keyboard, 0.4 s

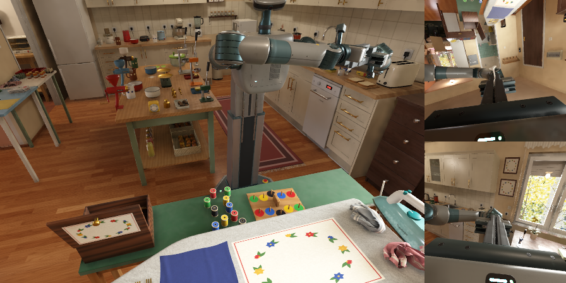R 602 195 977, 81 1 58, 58 0 -81, 2. L 539 249 932, -81 1 -59, 59 0 -81, 2. Base. Camera 1633, -2 54 84, 100 3 0

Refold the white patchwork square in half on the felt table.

R> r2 x2
